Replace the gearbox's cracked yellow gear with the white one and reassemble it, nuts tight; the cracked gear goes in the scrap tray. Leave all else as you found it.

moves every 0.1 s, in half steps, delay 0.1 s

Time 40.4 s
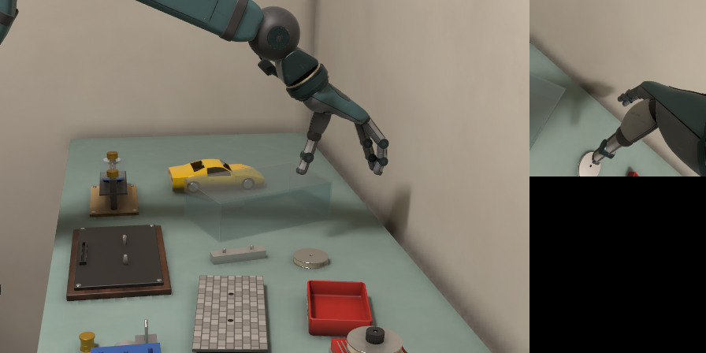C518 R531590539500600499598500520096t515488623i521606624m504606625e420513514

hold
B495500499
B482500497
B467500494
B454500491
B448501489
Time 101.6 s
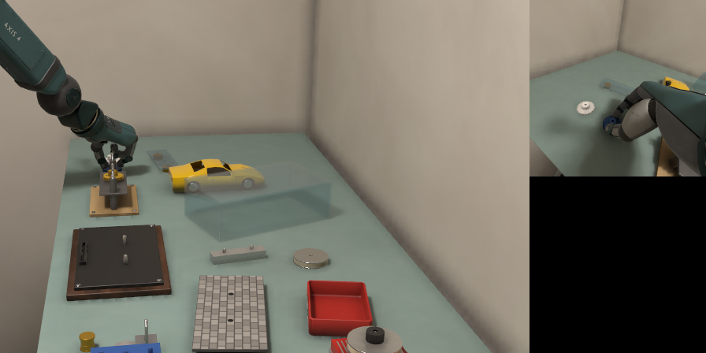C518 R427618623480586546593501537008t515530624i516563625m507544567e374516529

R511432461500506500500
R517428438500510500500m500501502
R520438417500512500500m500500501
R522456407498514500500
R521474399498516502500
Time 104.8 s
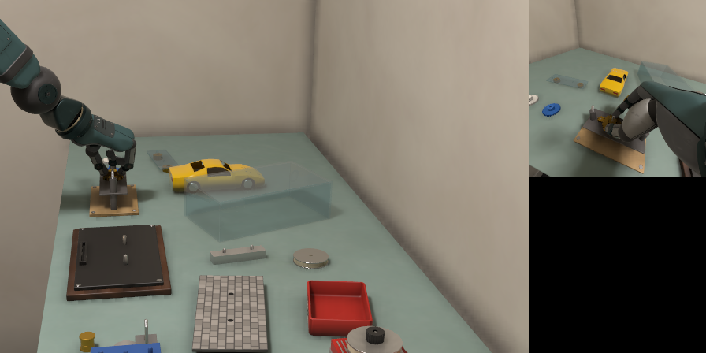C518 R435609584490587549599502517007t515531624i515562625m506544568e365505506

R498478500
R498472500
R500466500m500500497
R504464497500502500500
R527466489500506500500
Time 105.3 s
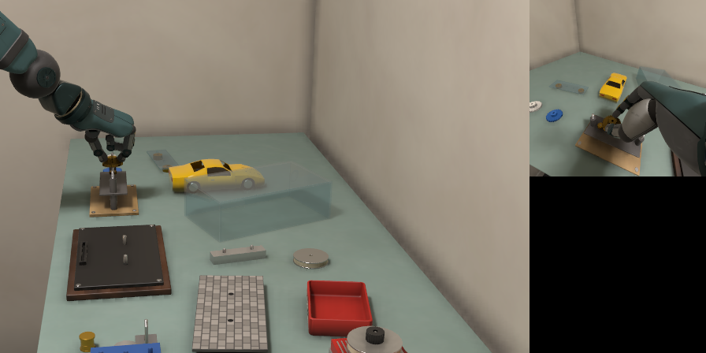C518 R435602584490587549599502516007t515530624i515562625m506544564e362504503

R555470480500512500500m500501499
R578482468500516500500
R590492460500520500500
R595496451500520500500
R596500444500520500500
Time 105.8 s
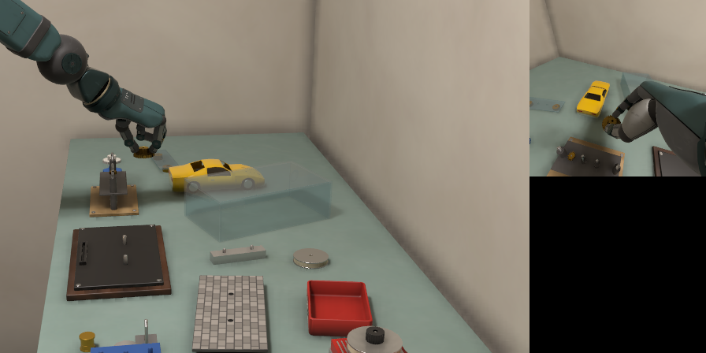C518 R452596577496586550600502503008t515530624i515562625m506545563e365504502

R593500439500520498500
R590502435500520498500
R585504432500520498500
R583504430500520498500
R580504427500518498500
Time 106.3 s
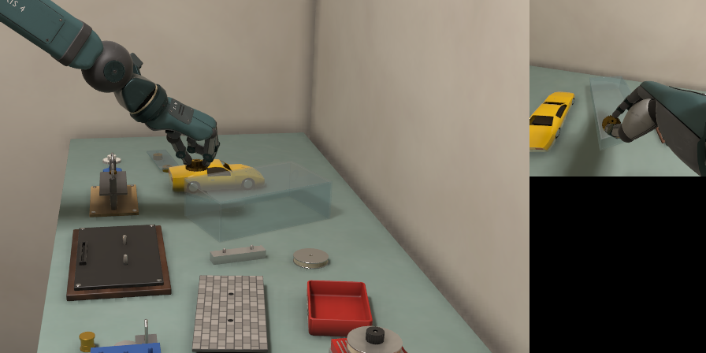C518 R476597562506586550599502485008t515530624i515562625m506545563e375507503

R577506421500518500500
R575506418500520500500
R572506416500518498500
R568506415500518498500
R566508411500518500500
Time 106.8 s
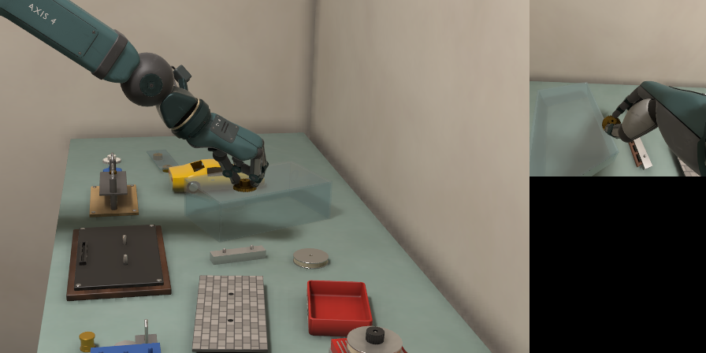C518 R497598541514586548595502469008t515530624i515562625m506545563e386511501

R561508410500518500500
R559508408500518498500
R554510405500518498500
R550510404500516500500
R548510402500516500500
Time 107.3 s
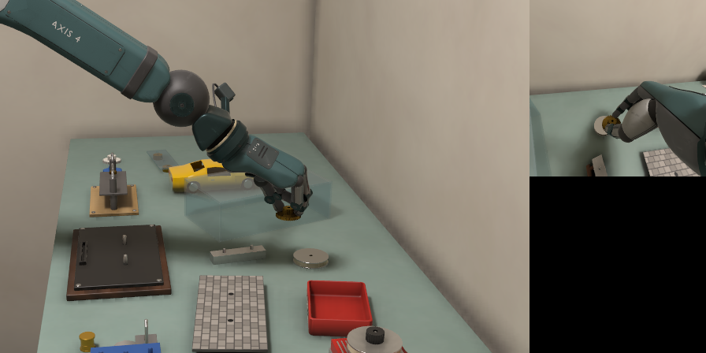C518 R513601518522586546589502454008t515530624i515562625m506545563e395516495

R545510401500516498500
R541514399500516498500
R535514400500516500500
R530514407500514500500
R525514421500512498500
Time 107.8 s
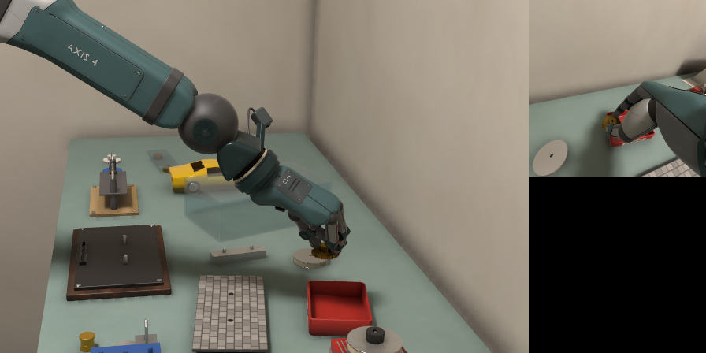C518 R524604492528586542581502441008t515530624i515562625m506545563e403522488

R516516440500510498500
R509514460500506500500
R504508479
hold
hold
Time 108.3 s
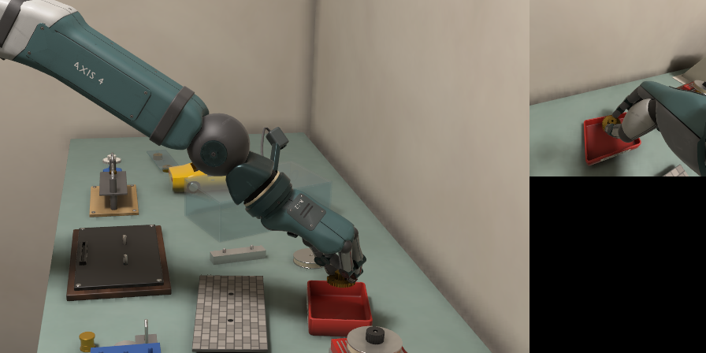C518 R528607481531586540577502436008t515530624i515562625m506545563e407526483

hold
R496522499
R494544499
R496550499
R500540500
R500528500
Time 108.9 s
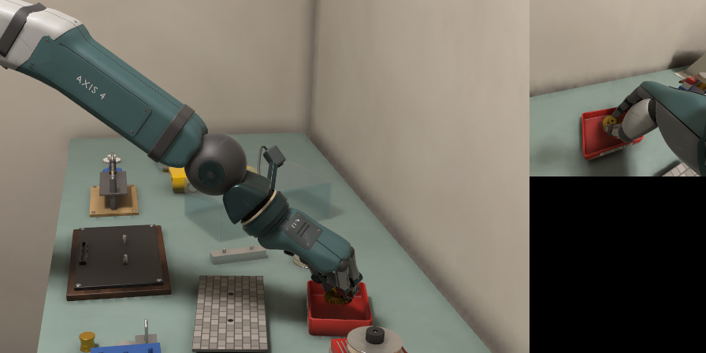C518 R527615481531586540577502436008t515530624i515562625m506545563e409528483

R500518500
hold
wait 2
Rt500506498i501494498m500500501
Rt500502499i500498499m500498503
Rt500498500i500504500m500500506
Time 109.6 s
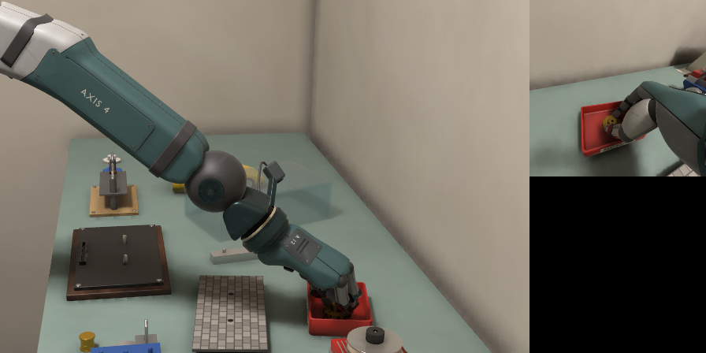C518 R527619481531586540577501436008t515530624i515561625m506545563e411530483

Rt500496501i500506501m500499507
hold
Ri500503500m500500502
R500496500t500499500m500500502
R500488500m500500502
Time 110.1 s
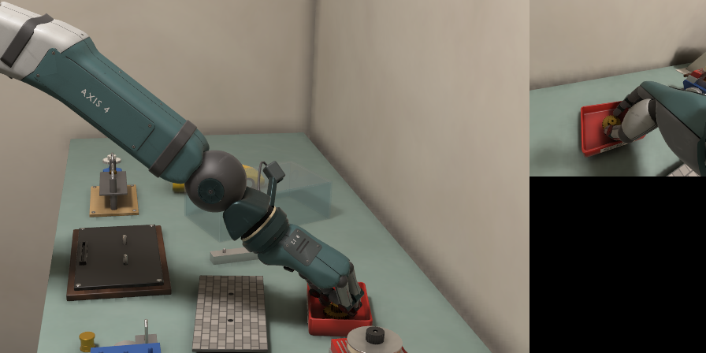C518 R527619481531586540577501436014t515527625i515567626m506543570e411530483

R499472508m500500502
R500458520500498500500m500500502
R498452545500494500500m500500502
R495454574500488500500
R492460595500484500500
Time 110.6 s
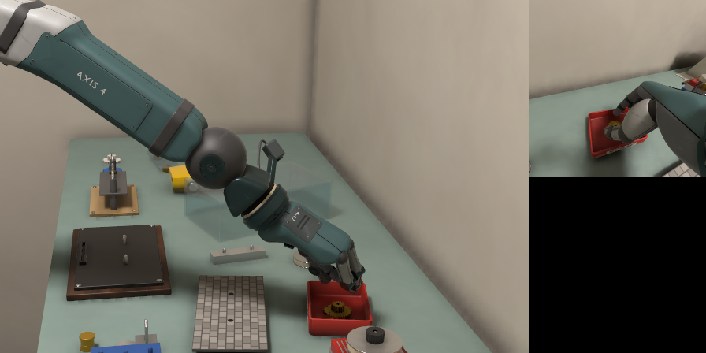C518 R527611485530586541578502438014t515526624i516568625m507543573e408527485

R490470603500484500500
R488478606500484500500
R484482606500482500500
R480484607500482500500
R476488608500482500500
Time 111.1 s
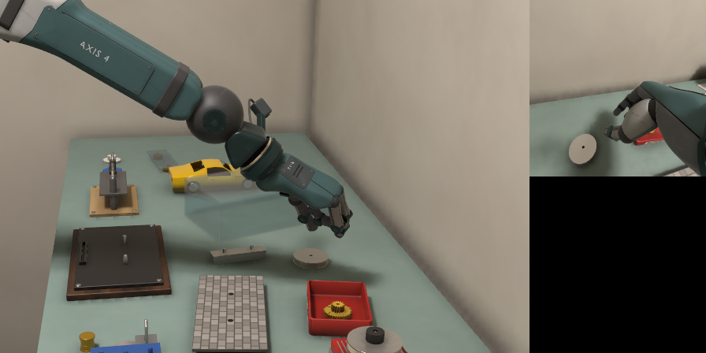C518 R524603512524586544587501451014t515526624i516568625m507543574e404523493

R472490606500482500500
R470492605500484500500
R466492606502484500500
R462494604500482500500
R459496603500482500500
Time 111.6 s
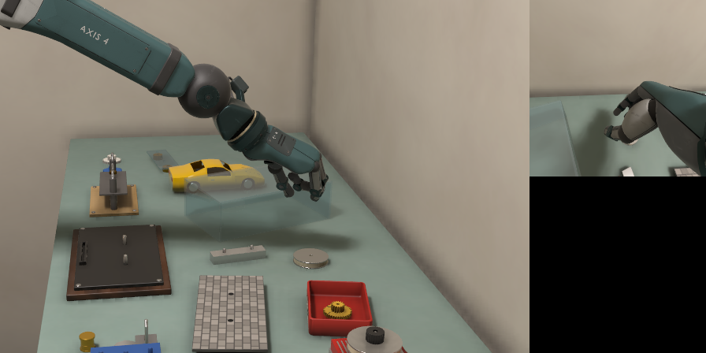C518 R516600539517586548594501465014t515526624i516568625m507543574e400521502

R455498601500482502500
R453498600500482502500
R448498599500482500500
R446500597502482500500
R444500595502482500500
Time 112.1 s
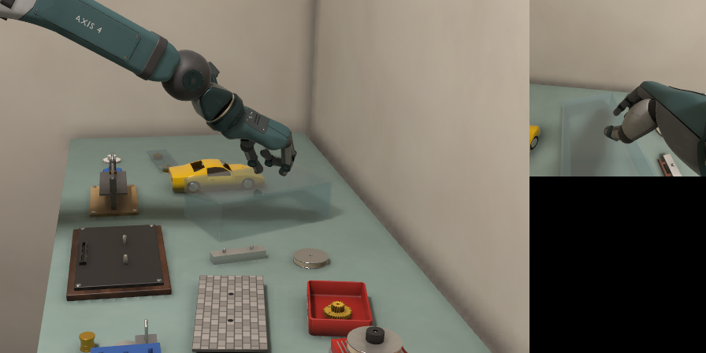C518 R504600565508586550598502481014t515526624i516568625m507543574e396520510

R439502592500482500500
R437502590500482500500
R434504587500482500500
R430506586500482502500
R428506584500482502500
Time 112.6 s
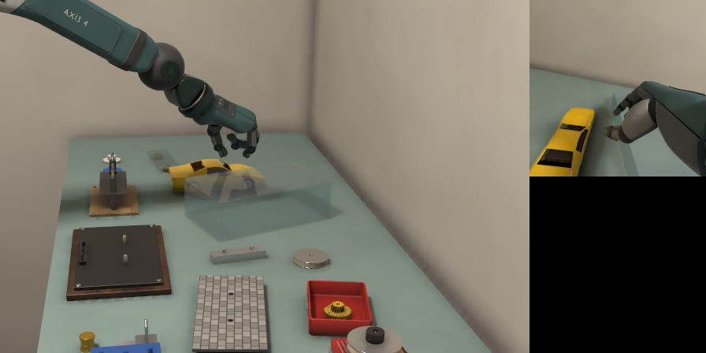C518 R487600589500586550600501498014t515526624i516568625m507543574e391519517

R425506580500482500500
R423508579500482500500
R420508575500482500500
R418510573500482500500
R415510570502482500500
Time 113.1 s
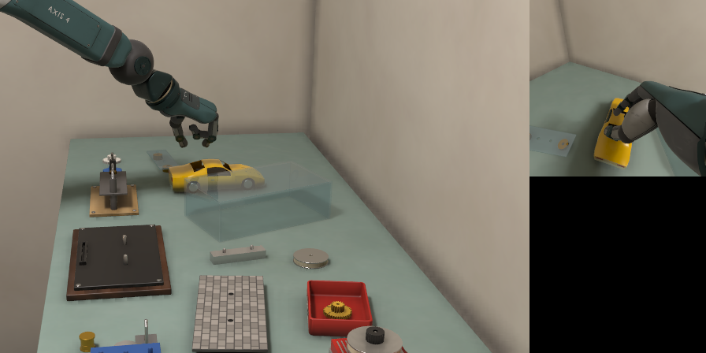C518 R467603610491587549599502515014t515526624i516568625m507543574e385519523

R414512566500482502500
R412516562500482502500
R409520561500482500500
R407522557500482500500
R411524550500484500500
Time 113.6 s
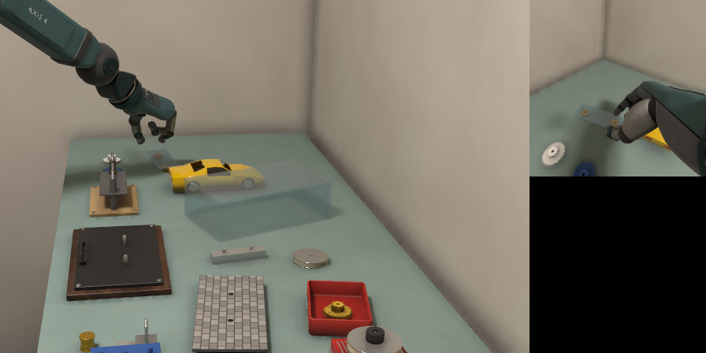C518 R444606626483587547595502531014t515526624i516568625m507543574e379519529

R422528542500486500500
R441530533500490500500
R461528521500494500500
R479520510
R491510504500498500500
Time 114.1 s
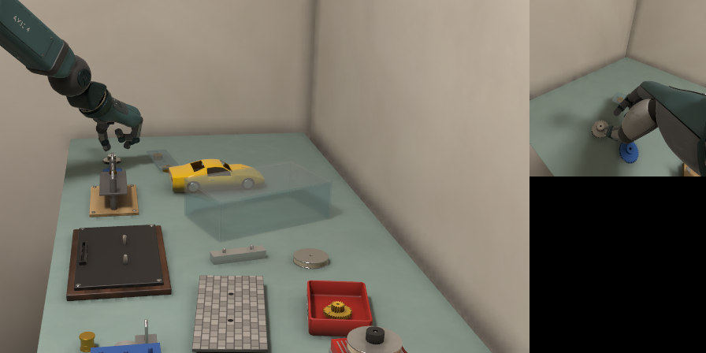C518 R427614636478587545591502542014t515526624i516568625m507543574e375520535

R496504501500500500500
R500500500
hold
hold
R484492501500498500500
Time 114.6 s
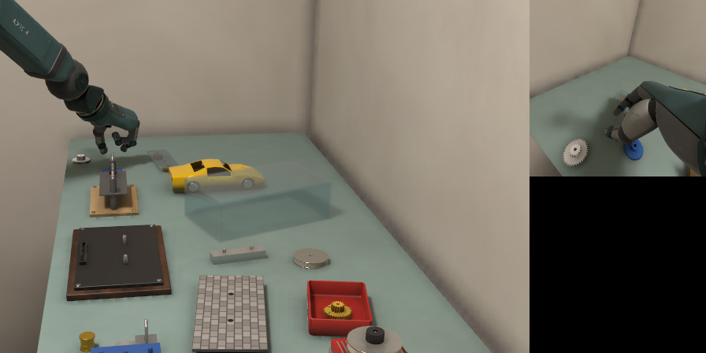C518 R425615636477586545591502542014t515526624i516568625m507543574e375521535

R465486500500494500500
R445488498500492500500
R435498497500490500500
R445508498500492500500
R463512498500494500500
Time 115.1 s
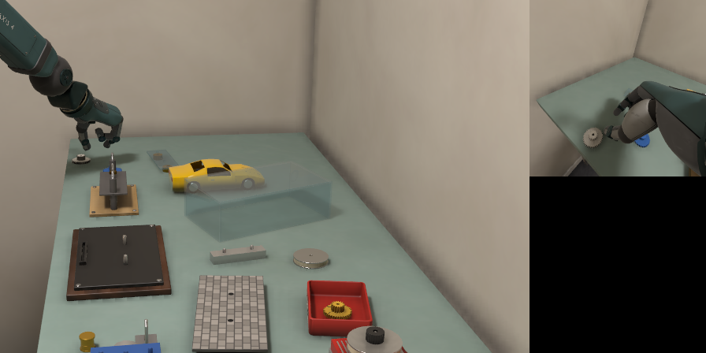C518 R415613636475586544588502547014t515526624i516568625m507543574e371518533

R482510499
hold
hold
hold
R492514512500498500500
